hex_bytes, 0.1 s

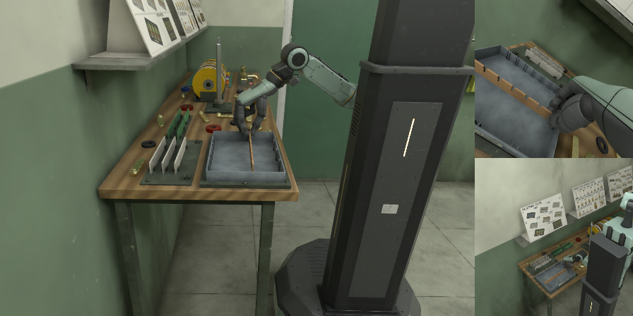R 47 356 965, -1 100 -4, -100 -2 -2, 0, tips 20 49 148, 30 67 150, 7 67 149, -14 52 67. Base. Camera 407, 1 43 90, 100 -2 0

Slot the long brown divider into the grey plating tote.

7FE7FC821800800800FFF800800800800800800800800800800800800800800800
